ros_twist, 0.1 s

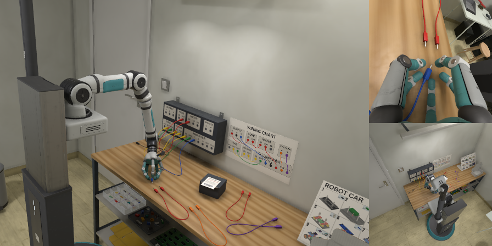R 453 -111 788, -44 -62 -65, -66 72 -24, 40, tips 0 -29 146, 28 -9 146, 17 23 147, -13 23 145, -24 -10 145. Base. Camera -532 -1284 1688, 68 65 -34, 72 -69 9

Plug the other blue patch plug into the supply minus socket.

twist: {linear: {x: 0.000, y: 0.000, z: 0.000}, angular: {x: 0.00, y: 0.00, z: 0.00}}
gripper: {position: 0.043}
thumb: {thumb_x: 0.000, thumb_y: 0.000, thumb_z: 0.000}
index: {index_x: 0.000, index_y: 0.000, index_z: 0.000}
middle: {middle_x: 0.000, middle_y: 0.000, middle_z: 0.000}
ring: {ring_x: 0.000, ring_y: 0.000, ring_z: 0.000}
little: {little_x: 0.000, little_y: 0.000, little_z: 0.000}
cmd_vel: {linear: {x: 0.000, y: 0.000}, angular: {z: 0.00}}
